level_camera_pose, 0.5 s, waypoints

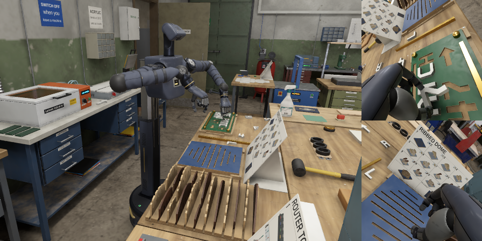R 111 382 1297, 0 100 0, 98 0 -21, 19, tips 15 23 125, 15 71 125, 6 44 74, -10 40 66, -21 39 59. L 328 579 1820, 1 100 -1, -5 1 100, 21, tips 15 -21 124, 15 -70 125, 7 -45 63, -10 -42 56, -22 -41 51. Base. Camera 653, 1 32 95, 100 -2 0
R528595574500600500598500479019t500500500i500500500m500500500r500500500l500500500 L582645705501600499495501600021t500500500i500500500m500500500r500500500l500500500 B500500500

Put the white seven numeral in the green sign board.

R528595574500600500598500479020t500499499 L573650703499600498526502596006t501491499i501509498l501501501
